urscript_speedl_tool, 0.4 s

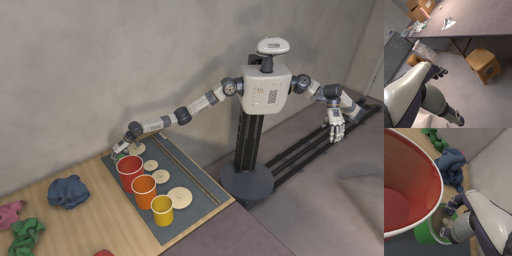R -451 1144 1148, -10 99 0, -88 -9 -47, 30, tips 15 23 124, 24 67 125, 7 68 125, -10 41 60, -22 40 54. L 699 911 1089, 0 100 0, -4 0 100, 96, tips 15 12 123, 21 -106 124, 4 -106 125, -13 -107 122, -28 -104 102. Base. Camera 1253, -1 62 78, 100 2 0

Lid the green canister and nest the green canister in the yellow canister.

speedl(in_tool([0.000, 0.001, -0.008, 0.00, 0.00, 0.00]), a=5) # right
rq_move(182) # right
set_thumb([0.000, 0.004, 0.000]) # right
set_index([-0.002, -0.003, 0.000]) # right
set_middle([-0.002, -0.004, 0.000]) # right
set_ring([0.000, 0.000, 0.003]) # right
set_little([0.002, -0.004, 0.008]) # right
speedl(in_tool([0.000, 0.000, 0.000, 0.00, 0.00, 0.00]), a=5) # left
rq_move(0) # left
set_thumb([0.000, 0.000, 0.000]) # left
set_index([0.000, 0.000, 0.000]) # left
set_middle([0.000, 0.000, 0.000]) # left
set_ring([0.000, 0.000, 0.000]) # left
set_little([0.000, 0.000, 0.000]) # left
set_base([0.000, 0.000, 0.000])
